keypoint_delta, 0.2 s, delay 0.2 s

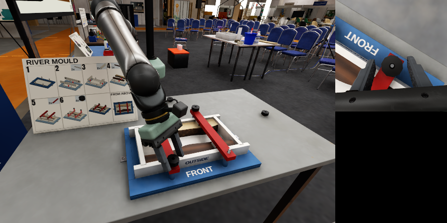R 25 339 296, 35 89 -28, -61 -1 -79, 52. Base. Camera 437, 1 53 85, 100 -3 0

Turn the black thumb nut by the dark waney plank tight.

R493500493476498473545499552 B500500500
